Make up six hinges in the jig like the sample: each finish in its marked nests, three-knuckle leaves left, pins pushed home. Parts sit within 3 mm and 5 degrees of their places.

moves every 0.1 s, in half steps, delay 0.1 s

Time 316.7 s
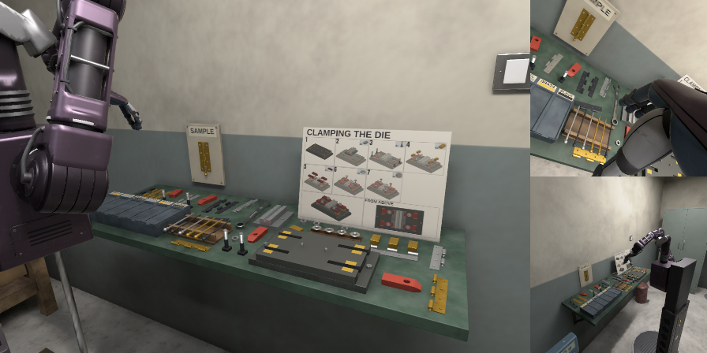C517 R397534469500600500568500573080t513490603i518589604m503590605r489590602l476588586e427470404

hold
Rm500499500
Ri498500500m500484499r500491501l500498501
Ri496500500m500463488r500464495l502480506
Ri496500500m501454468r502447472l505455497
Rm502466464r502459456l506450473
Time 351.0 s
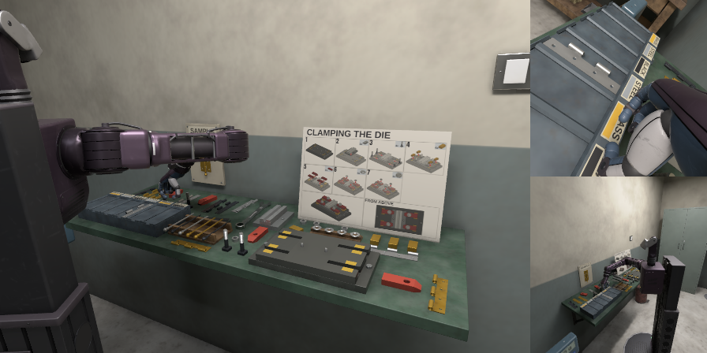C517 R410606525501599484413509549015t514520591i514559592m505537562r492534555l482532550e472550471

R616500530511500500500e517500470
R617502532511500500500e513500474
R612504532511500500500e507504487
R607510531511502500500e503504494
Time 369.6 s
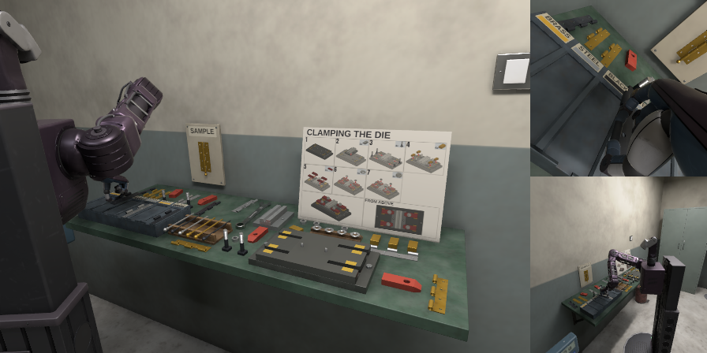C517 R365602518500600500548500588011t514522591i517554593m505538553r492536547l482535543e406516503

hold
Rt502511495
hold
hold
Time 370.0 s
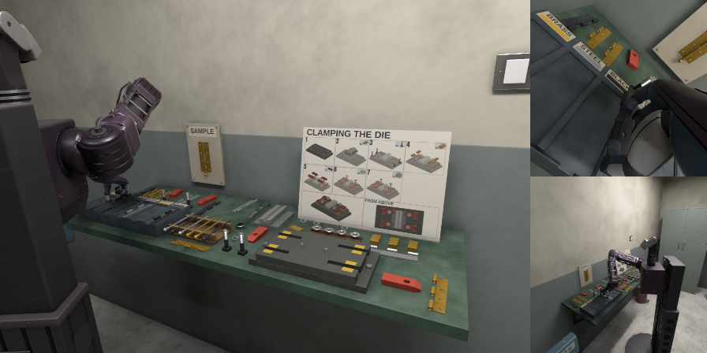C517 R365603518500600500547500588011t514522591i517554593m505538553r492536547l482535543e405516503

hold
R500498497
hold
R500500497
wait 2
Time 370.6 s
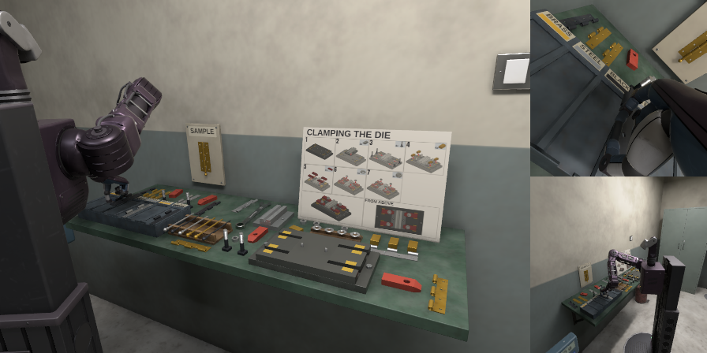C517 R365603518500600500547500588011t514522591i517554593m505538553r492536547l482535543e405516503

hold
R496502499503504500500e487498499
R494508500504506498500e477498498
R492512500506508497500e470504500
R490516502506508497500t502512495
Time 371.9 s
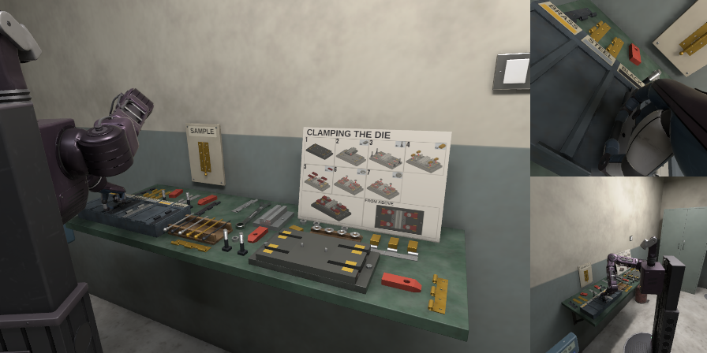C517 R361611520502600505554495584011t515522591i517554593m505538553r492536547l482535543e397523504

R501506499
R503502497
R504500496
R504500496
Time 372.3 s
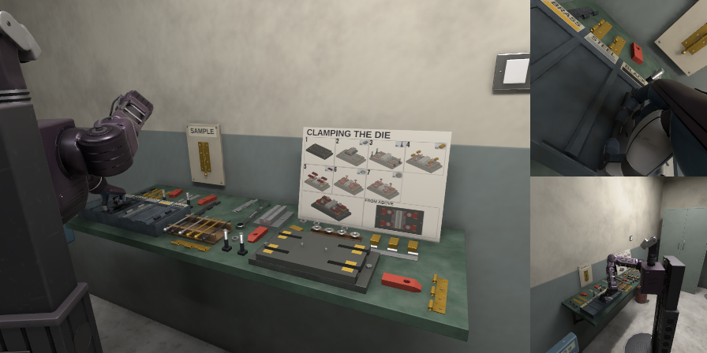C517 R361612520502600505554495584010t515523591i517554593m505538553r492536547l482535543e397524505

hold
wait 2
Rt502509496i500490494
Rt501503499i500497499
Rt500499500i500501500
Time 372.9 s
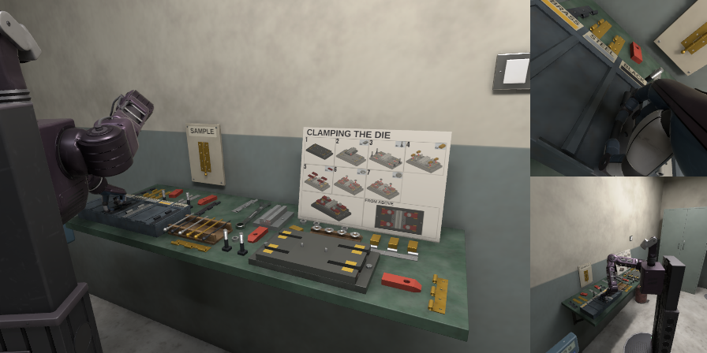C517 R362612520502600505554495584010t515523591i517554593m505538553r492536547l482535543e397524505

Rt500496500i501503500
Rt499495501i500504500
hold
Rt500497500i500502500
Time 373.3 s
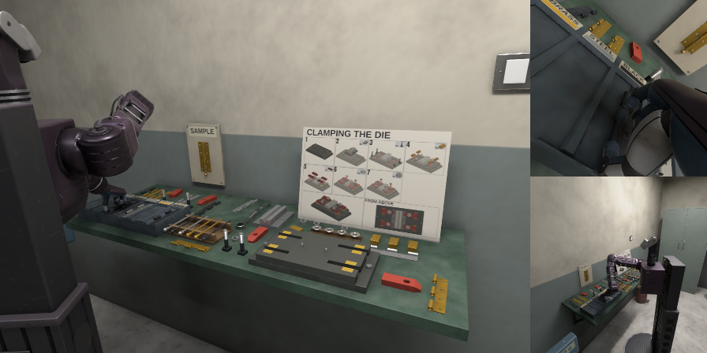C517 R362612520502600505554495584015t515520591i517557593m505538553r492536547l482535543e397524505

Ri500502500
Rt500498500
R499496499
R500490500i500502500
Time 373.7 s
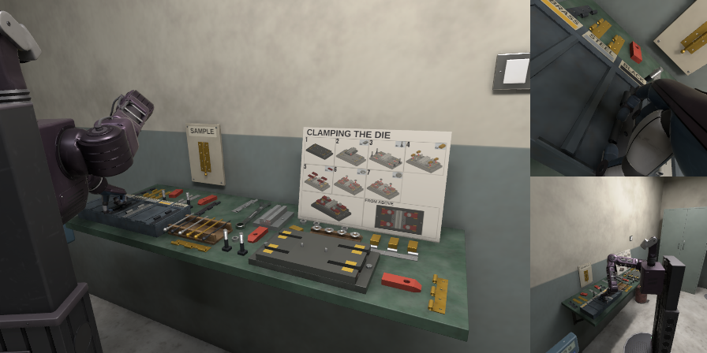C517 R362612520502600505554495584018t514517591i517558592m505538553r492536547l482535543e397524505

R500484503t500501500
R502480507t500502500i499501500m500499503r500499503l500500501
R504480520t500502500i498500500m500500505l501498505
R509482535499498499500i498499499m500500505r500499506l500499503e510478495
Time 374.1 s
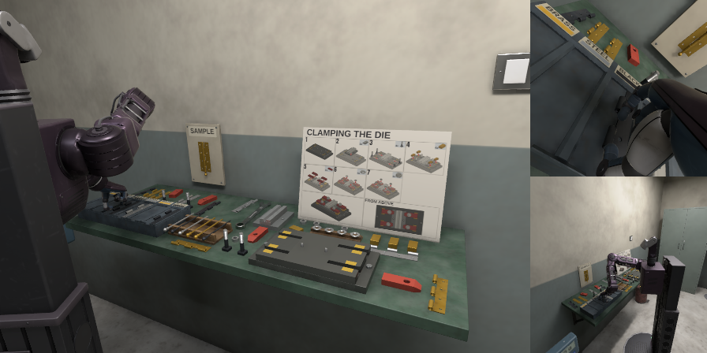C517 R362609521502600505554495584018t514518591i516560592m505537555r492535548l482535544e398523504

R515486560t500501500m500500505r500499503e515478495
R519488580497496500500m500499504l501499502e524488498
R524492598499494501500m500499503r500500502l501499503e533504503
R527494612499494501500m500500502r500500503e540522507
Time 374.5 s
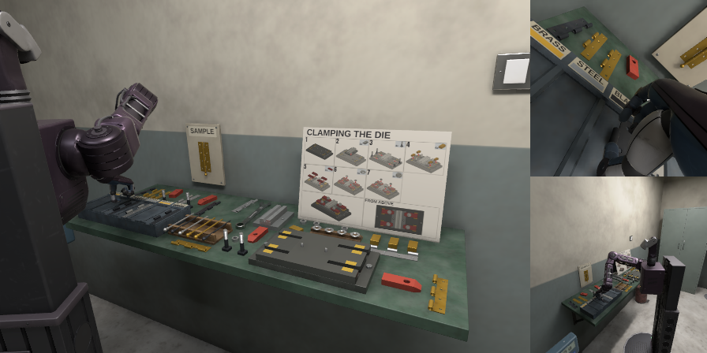C517 R365607533502600503553496585016t514519591i515559591m505537561r492534552l482533547e401519504

R529498619499494501500r500500502e542542511
R531500620499494501500r500500502l500500501e539556511
R530506615499494501500e532568510
R527512604499494501500e513572509
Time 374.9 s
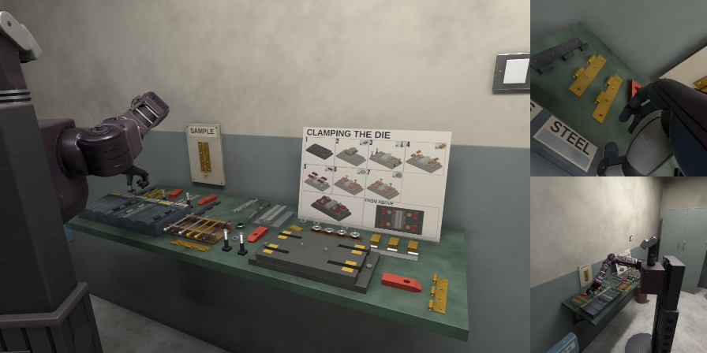C517 R370606556501600501549498587016t514519591i514559591m505537562r492534555l482533550e408526506

R522518583499496501500e500572508
R515522563500496500500
R507526536
R502524518
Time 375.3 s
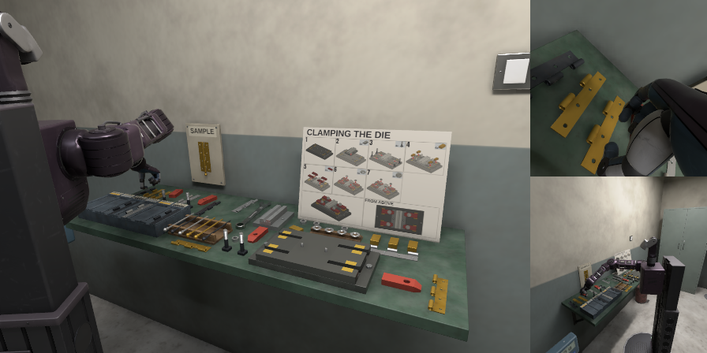C517 R375610571501600499547500588016t514519591i514559591m505537562r492534556l482533550e410539507

R497516506
R499506501
hold
hold
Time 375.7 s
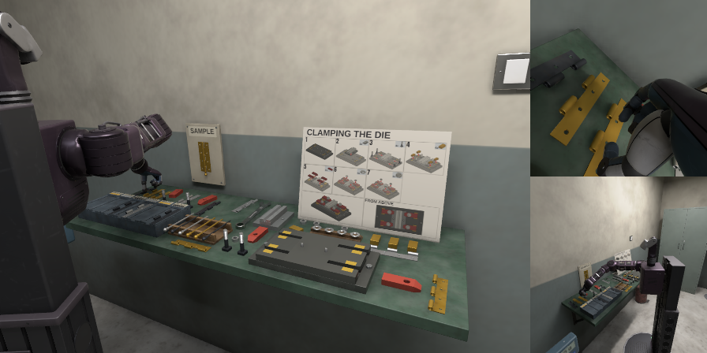C517 R375613573501600500547500588016t514519591i514559591m505537562r492534556l482533550e408542507

R497508497t499496500i499504500
R496516499
R496524499
R496528499500500503500
R497528497
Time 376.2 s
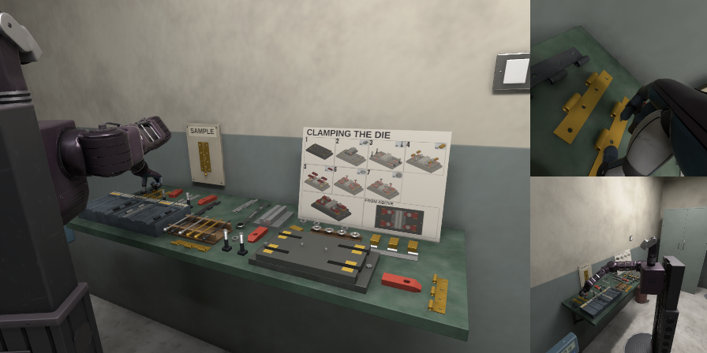C517 R374615573501600500547500588021t513516591i514563592m505537562r492534556l482533550e407544507

R497524497
R497518497
R499514499e499522499
R500510500e503522497
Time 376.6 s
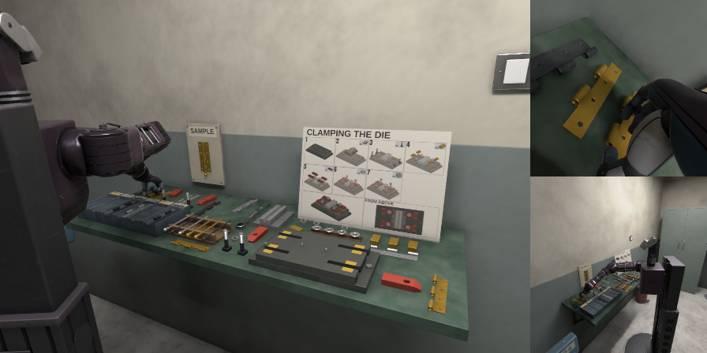C517 R374620573499600500547501588022t513516591i514563592m505537562r492534556l482533550e406548507

Re506518497
R500506497
hold
hold
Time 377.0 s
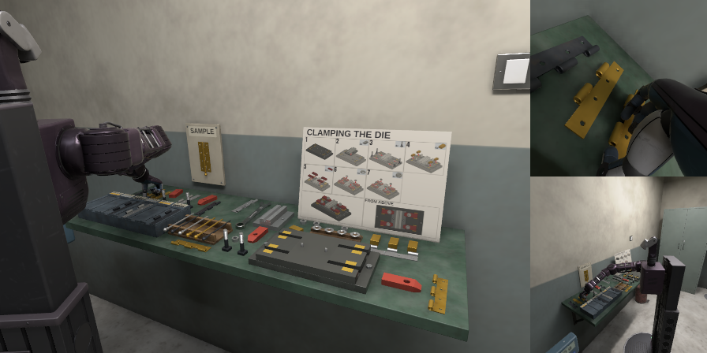C517 R374621573500600500547500588021t513516591i514563591m505537562r492534556l482533550e407551506

Rt501505500i501496501
hold
Ri500495500
Rt500502500i500495500
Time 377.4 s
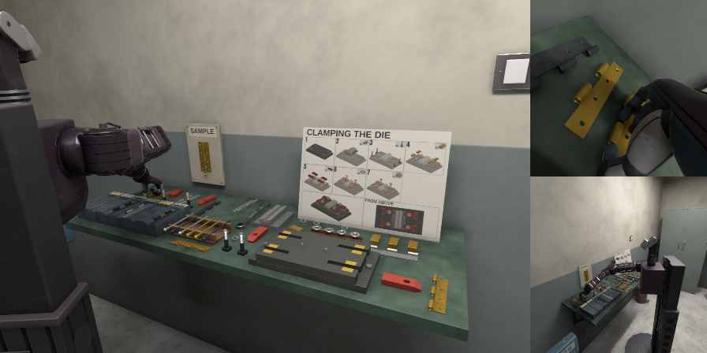C517 R374621573500600501547500588017t514519591i514560592m505537562r492534556l482533550e407551506

Rt500502500i500495500
Ri501495500
Rt500503499i500499500
Rt500501499i500498499
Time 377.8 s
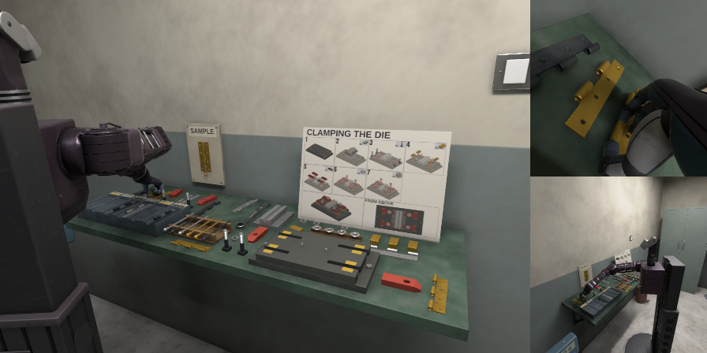C517 R374622573499600500547500588012t514521591i514555592m505537562r492534556l482533550e407551506

Rt500506497i501494497m500500498r500500498l500500498
Rt501510496i502489495m500500497
Rr500500497l501500498
Rt501511496i502488495m500500497l501501498
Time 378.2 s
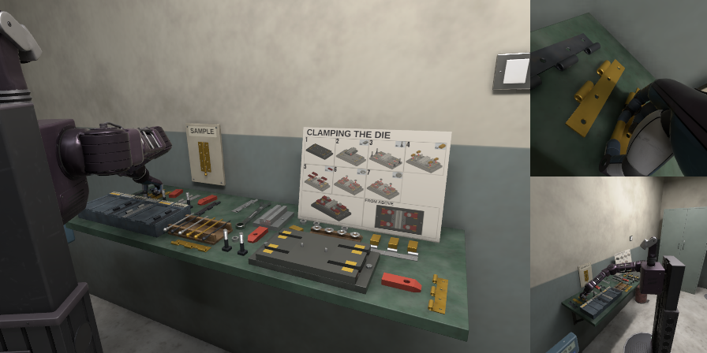C517 R374622573499600500547500588010t514522590i515555591m505537560r492534554l482533548e407551506

Rr500500498
Rm500500497r500500498l500500498
Rr500500498l500500498
hold
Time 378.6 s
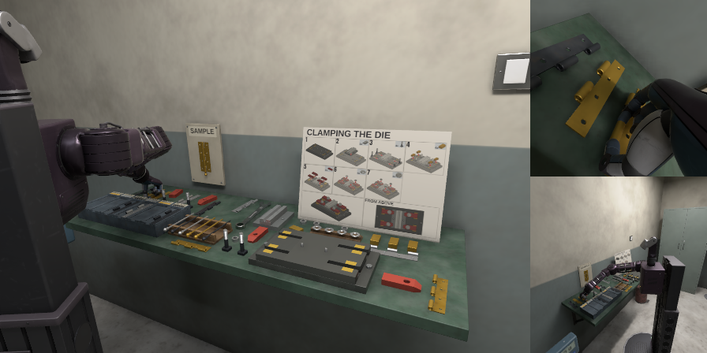C517 R374622573499600500547500588010t515523591i515554592m505537557r492534551l483533546e407551506

Rm500500498r500500498l500500498
R499498499
R499496499t501511495m500500498r500501498l500501499
R499494499
R497492497
R497488497m500501499r499501499l500501499
